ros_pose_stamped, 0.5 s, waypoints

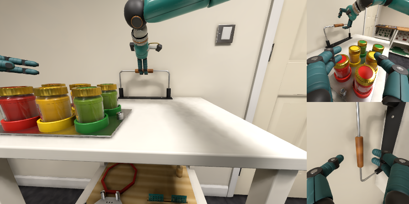R 727 -164 980, 79 -29 -54, -50 20 -84, 67, tips 0 -43 142, 12 41 144, -12 41 143. L 538 201 950, 14 -98 -16, -99 -14 0, 78, tips 0 48 146, 12 -47 147, -12 -47 147. Base. Camera 180 -30 927, 92 -31 -25, -32 -95 0
right_pose: {position: {x: 0.7266, y: -0.1645, z: 0.9804}, orientation: {x: -0.495, y: 0.724, z: -0.392, w: 0.277}}
right_gripper: {position: 0.0672}
right_thumb: {thumb_x: 0.0000, thumb_y: -0.0430, thumb_z: 0.1424}
right_index: {index_x: 0.0115, index_y: 0.0414, index_z: 0.1436}
right_middle: {middle_x: -0.0115, middle_y: 0.0412, middle_z: 0.1433}
left_pose: {position: {x: 0.5378, y: 0.2010, z: 0.9502}, orientation: {x: 0.575, y: -0.499, z: 0.491, w: 0.423}}
left_gripper: {position: 0.0784}
left_thumb: {thumb_x: 0.0000, thumb_y: 0.0483, thumb_z: 0.1456}
left_index: {index_x: 0.0115, index_y: -0.0470, index_z: 0.1468}
left_middle: {middle_x: -0.0115, middle_y: -0.0474, middle_z: 0.1466}
base: {forward: 0.0000, left: 0.0000, turn_left: 0.000}

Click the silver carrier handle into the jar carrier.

right_pose: {position: {x: 0.7266, y: -0.1645, z: 0.9804}, orientation: {x: -0.494, y: 0.725, z: -0.391, w: 0.278}}
right_gripper: {position: 0.0670}
right_thumb: {thumb_x: 0.0000, thumb_y: -0.0431, thumb_z: 0.1424}
right_index: {index_x: 0.0115, index_y: 0.0409, index_z: 0.1435}
right_middle: {middle_x: -0.0115, middle_y: 0.0413, middle_z: 0.1432}
left_pose: {position: {x: 0.5745, y: 0.2795, z: 0.8802}, orientation: {x: 0.573, y: -0.502, z: 0.489, w: 0.425}}
left_gripper: {position: 0.0782}
left_thumb: {thumb_x: 0.0000, thumb_y: 0.0482, thumb_z: 0.1456}
left_index: {index_x: 0.0115, index_y: -0.0473, index_z: 0.1463}
left_middle: {middle_x: -0.0115, middle_y: -0.0482, middle_z: 0.1462}
base: {forward: 0.0000, left: 0.0002, turn_left: 0.000}
